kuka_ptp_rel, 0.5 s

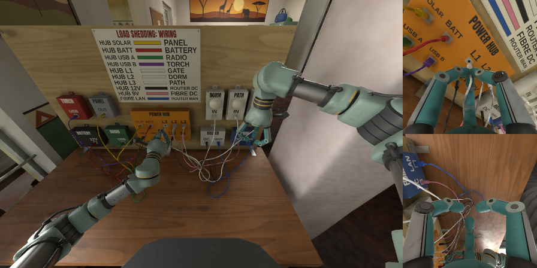R joints 104 36 -90 89 143 -122 -54, 533 -203 267, 0 0 -100, -87 50 0, 25, tips 0 -20 132, 18 10 132, -18 10 132. L joints 38 35 -51 112 -13 -67 -98, 657 195 215, 100 1 5, -5 -18 98, 1, tips 0 9 145, 7 -4 144, -7 -4 144. Torso joints 358. Base. Head 0 36. Camera 114 0 608, 81 0 -59, 0 -100 0

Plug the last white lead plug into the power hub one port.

R: GRIP(25.3)
L: PTP_REL {A1 1.72, A2 -0.80, A3 -0.56, A4 -4.01, A5 -1.51, A6 3.42, A7 0.53}
L: GRIP(0.0)
